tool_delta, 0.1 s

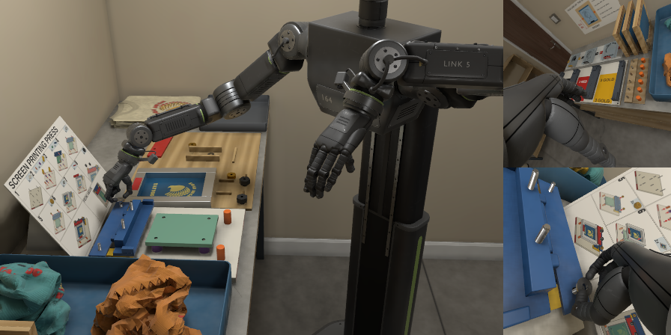R -404 882 1411, 0 100 0, -75 0 -66, 10, tips 15 23 91, 15 53 92, 5 38 53, -9 35 47, -19 35 43. L 122 470 812, 0 100 0, 76 0 66, 81, tips 13 10 103, 18 -89 104, 3 -90 105, -11 -90 102, -24 -88 86. Base. Camera 962, -1 48 88, 100 2 0

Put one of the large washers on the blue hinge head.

R500500511501500500490t499506498i501494498m500500500r500500500l500500500 L500500500 B500500500
